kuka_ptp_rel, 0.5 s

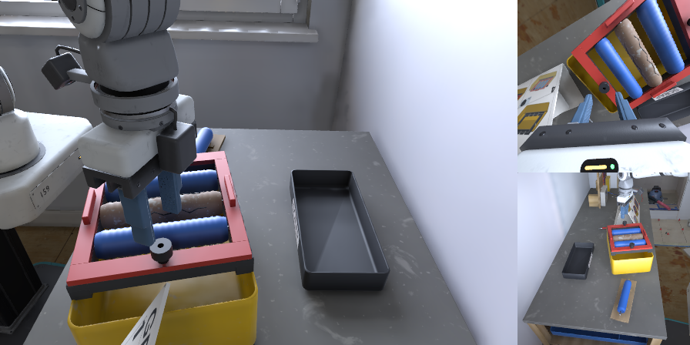R joints 32 30 77 0 73 160, 568 -315 213, -1 0 -100, 20 98 0, 42. Torso joints 452. Camera 713 -589 482, -11 81 -58, 99 16 3

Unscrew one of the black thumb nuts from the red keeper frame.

PTP_REL {A1 0.17, A2 0.64, A3 4.86, A4 0.33, A5 -5.47, A6 6.75}
